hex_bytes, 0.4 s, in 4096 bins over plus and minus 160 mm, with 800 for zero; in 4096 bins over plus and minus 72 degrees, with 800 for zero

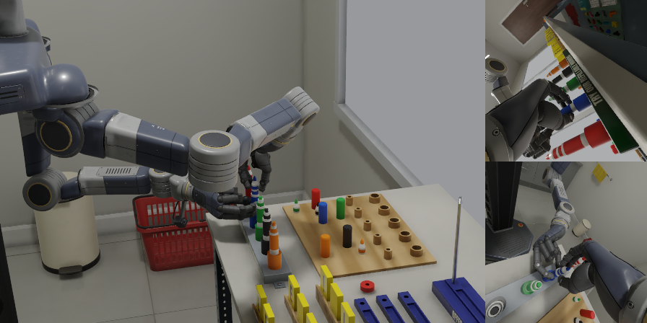R 0 782 1622, 0 100 0, -75 0 66, 19, tips 14 30 124, 23 64 126, 6 64 125, -10 40 66, -21 39 59. L -8 835 1623, 100 5 8, -8 0 100, 12, tips 15 -33 124, 23 -60 125, 6 -61 125, -10 -43 56, -22 -41 51. Base. Camera 905, -2 41 91, 100 4 0

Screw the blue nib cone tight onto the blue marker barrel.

80080F7F18018086BDCD68008008008008008008008008008008008008008008007FF8017FE800800800FE9800800800800800800800800800800800800800800800800800800
